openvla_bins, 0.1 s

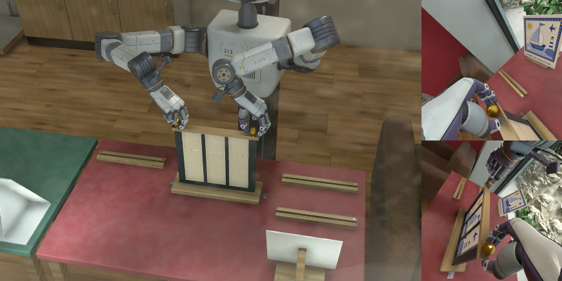R -117 -61 1835, 3 77 64, 83 34 -44, 28, tips 15 25 124, 24 69 125, 6 68 125, -10 41 61, -21 39 56. L 137 -32 1785, 4 77 64, -93 -21 31, 29, tips 15 -25 124, 24 -69 125, 7 -69 125, -10 -40 66, -21 -39 59. Base. Camera 1419, -4 -77 -64

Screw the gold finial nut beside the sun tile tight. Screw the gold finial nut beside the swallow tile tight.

128 128 128 126 111 114 63 128 132 128 129 129 128 128 124 128 128 128 128 128 127 129 128 128 128 126 111 114 62 128 124 128 128 131 128 128 132 128 128 128 128 128 128 128 128 128 128
